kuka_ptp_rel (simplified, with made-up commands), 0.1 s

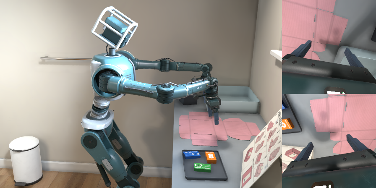R joints 84 19 -82 61 78 -86 32, 614 -119 939, 14 2 -99, -18 98 0, 110. L joints 80 31 -76 58 78 -94 25, 601 258 928, 0 0 -100, 1 100 0, 110. Torso joints 388. Base. Camera 389 -1756 1599, -10 95 -31, 99 11 0

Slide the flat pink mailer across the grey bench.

R: PTP_REL {A1 -0.69, A2 -0.40, A3 1.10, A4 -1.46, A5 0.10, A6 -1.94, A7 1.19}
L: PTP_REL {A1 0.00, A2 -0.08, A3 -0.01, A4 -0.18, A5 0.00, A6 0.02, A7 -0.10}
